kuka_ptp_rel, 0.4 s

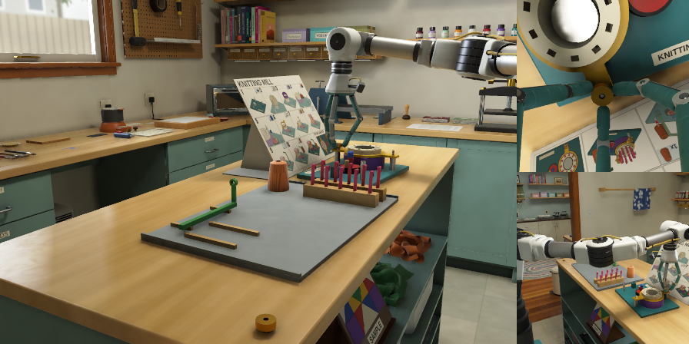R joints 99 64 -83 52 -95 97 143, 610 -581 74, 2 -1 -100, 91 42 2, 25, tips 0 -19 199, 14 11 200, -16 10 200. Torso joints 277. Camera 278 780 311, 39 -89 -23, -92 -39 -1

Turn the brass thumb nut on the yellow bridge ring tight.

PTP_REL {A1 0.73, A2 -0.48, A3 -1.93, A4 -1.72, A5 1.85, A6 -0.32, A7 -48.10}
GRIP(30.3)
SET_thumb({thumb_x 0.0, thumb_y -1.5, thumb_z 0.0})
SET_index({index_x 2.7, index_y 1.1, index_z 0.1})
SET_middle({middle_x -2.0, middle_y 1.0, middle_z -0.1})
SET_torso({t1 1.5})
